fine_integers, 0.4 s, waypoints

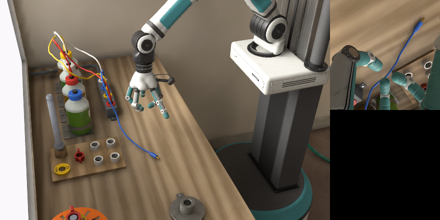R 622 152 120, 6 17 -98, 99 12 8, 24, tips 0 -20 133, 113 -37 129, 12 16 132, -12 16 132, -105 -34 136. Base. Camera 909 1335 998, -24 -77 -59, -95 30 0
62219,15166,12047,-20322,-22970,-2561,2392,0,-2022,13262,11262,-3665,12914,1154,1598,13229,-1200,1594,13238,-10531,-3419,13582,0,0,0

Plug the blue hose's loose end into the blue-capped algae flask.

63732,26750,6543,-14958,-27629,9,2405,0,-2014,13262,11183,-3600,12984,1154,1584,13234,-1199,1579,13242,-10959,-3557,13178,-4,-6,0
